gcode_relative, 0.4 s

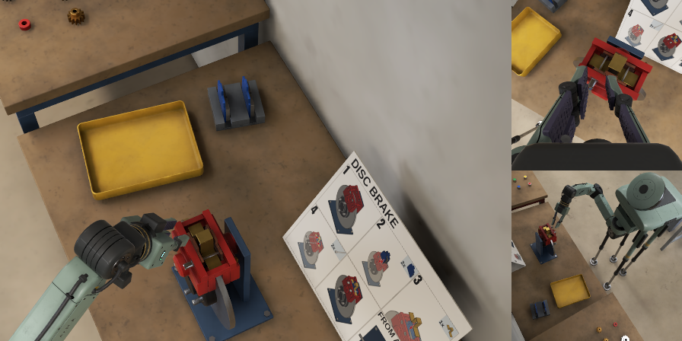R 665 -183 344, 51 31 -80, 51 -86 0, 24. Base. Camera 508 -847 1722, 22 46 -86, 92 -40 2

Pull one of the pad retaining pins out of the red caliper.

M100 (base) 17.9 74.5 -6.4
